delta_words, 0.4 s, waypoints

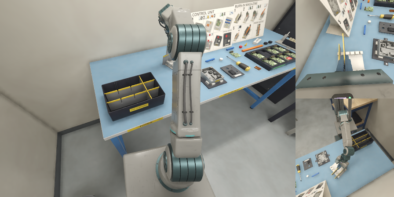R 200 388 794, 47 79 40, 65 -1 -76, 2. Camera 563, 0 78 62, 100 0 0

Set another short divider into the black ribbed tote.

R left 106 up 8 near 127 ccw 19 close 2
